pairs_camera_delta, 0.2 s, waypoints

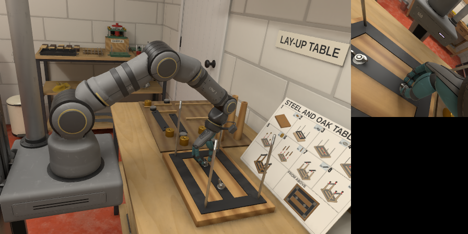R 107 155 962, 20 91 36, -96 25 -9, 16, tips 13 25 105, 20 53 105, 5 54 105. Base. Camera 571, 9 -91 -40

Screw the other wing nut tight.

position x=-2 y=+4 z=+3 rotation rx=-2.3 ry=+24.1 rz=+10.6 grip=+1 thumb thumb_x=+0 thumb_y=+0 thumb_z=+0 index index_x=+0 index_y=-1 index_z=+0 middle middle_x=+0 middle_y=+0 middle_z=+0 | base forward=+0 left=+0 turn_left=+0.0
